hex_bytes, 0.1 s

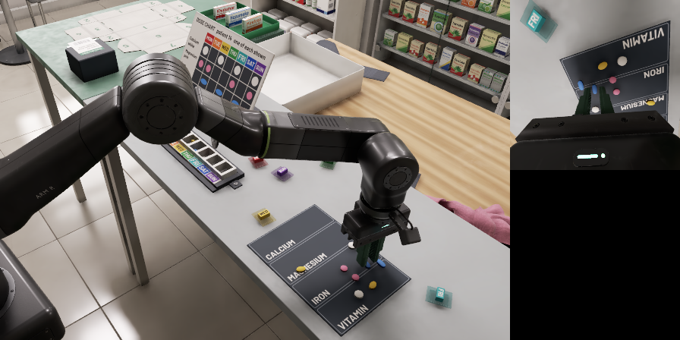R 209 700 586, 0 100 0, -90 0 -43, 15. Base. Camera 729, 0 64 77, 100 1 0

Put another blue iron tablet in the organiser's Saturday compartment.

8097FC819800800800DBE800800800
